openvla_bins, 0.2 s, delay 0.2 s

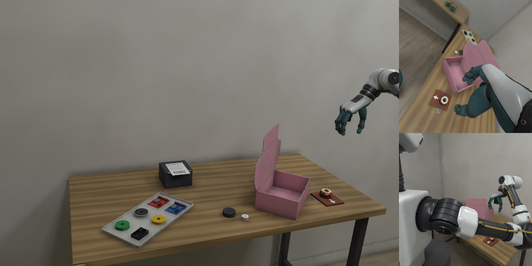R 572 -9 1381, -4 95 32, -97 4 -25, 59, tips 15 10 124, 24 83 126, 7 84 125, -10 40 66, -22 39 60. Base. Camera 1510, 4 -95 -32

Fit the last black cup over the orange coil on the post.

128 128 127 128 128 128 156 128 128 128 128 128 128 128 128 128 128 128 128 128 128 128 136 143 125
